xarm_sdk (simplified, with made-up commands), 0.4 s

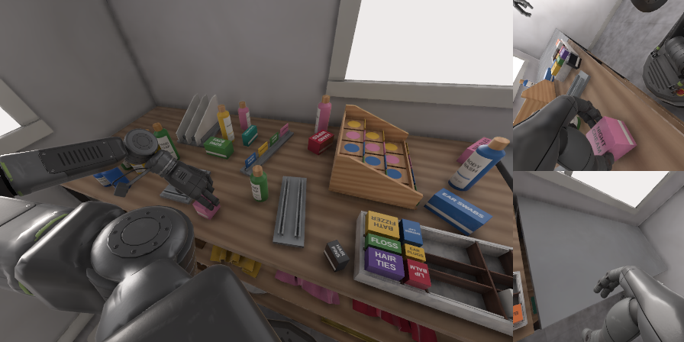R 512 -340 284, 0 1 -100, 94 -34 0, 56, tips 15 11 124, 24 82 125, 6 82 125, -10 40 66, -21 39 59. L 161 459 54, 23 9 -97, -36 93 0, 44, tips 15 -18 124, 23 -77 125, 6 -76 125, -10 -40 63, -21 -39 57. Base. Head 52 40. Camera 106 67 497, 39 60 -70, 78 -62 -10
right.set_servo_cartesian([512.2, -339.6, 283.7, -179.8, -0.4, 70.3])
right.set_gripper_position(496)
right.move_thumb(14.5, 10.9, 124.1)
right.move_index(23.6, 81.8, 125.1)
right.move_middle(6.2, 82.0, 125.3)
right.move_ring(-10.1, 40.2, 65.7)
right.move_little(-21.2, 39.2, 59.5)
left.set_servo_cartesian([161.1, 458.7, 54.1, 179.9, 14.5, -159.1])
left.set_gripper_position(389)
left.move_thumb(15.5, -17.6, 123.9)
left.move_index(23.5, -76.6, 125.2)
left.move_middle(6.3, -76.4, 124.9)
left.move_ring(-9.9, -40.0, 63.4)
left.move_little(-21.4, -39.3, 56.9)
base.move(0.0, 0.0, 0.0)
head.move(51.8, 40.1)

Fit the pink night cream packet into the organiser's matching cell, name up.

right.set_servo_cartesian([512.0, -339.7, 283.7, -179.8, -0.4, 70.3])
right.move_thumb(14.6, 10.9, 124.1)
right.move_index(23.6, 82.0, 125.1)
right.move_middle(6.2, 82.0, 125.2)
right.move_ring(-10.2, 40.1, 65.8)
right.move_little(-21.5, 39.2, 58.8)
left.set_servo_cartesian([160.6, 459.0, 61.5, 179.9, 14.5, -159.1])
left.set_gripper_position(250)
left.move_thumb(15.5, -28.8, 123.1)
left.move_index(23.5, -69.6, 124.2)
left.move_middle(6.3, -69.4, 123.9)
left.move_ring(-9.9, -39.9, 58.7)
left.move_little(-20.9, -39.3, 53.5)
base.move(0.0, 0.2, 0.0)
head.move(51.7, 40.1)
